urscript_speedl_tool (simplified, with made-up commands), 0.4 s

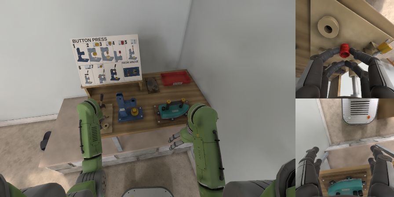R 188 608 230, 0 100 0, -100 0 -3, 126, tips 18 -74 147, 18 74 147, -18 74 147, -18 -74 147. L -328 678 414, -23 92 33, -82 0 -57, 19, tips 19 17 146, 18 -18 146, -18 -5 142, -18 6 142. Base. Camera 706, 0 75 66, 100 0 0

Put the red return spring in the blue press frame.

right: speedl(in_tool([0.000, 0.000, 0.000, 0.00, 0.00, 0.00]), a=5)
right: rq_move(0)
right: set_thumb([0.000, 0.000, 0.000])
right: set_index([0.000, 0.000, 0.000])
right: set_middle([0.000, 0.000, 0.000])
right: set_ring([0.000, 0.000, 0.000])
left: speedl(in_tool([-0.012, -0.003, -0.031, -0.03, -0.01, -0.01]), a=5)
left: rq_move(250)
left: set_thumb([0.000, -0.012, -0.007])
left: set_index([0.000, 0.014, -0.011])
left: set_middle([0.000, 0.009, -0.005])
left: set_ring([0.000, -0.009, -0.006])
set_base([0.000, 0.000, 0.000])
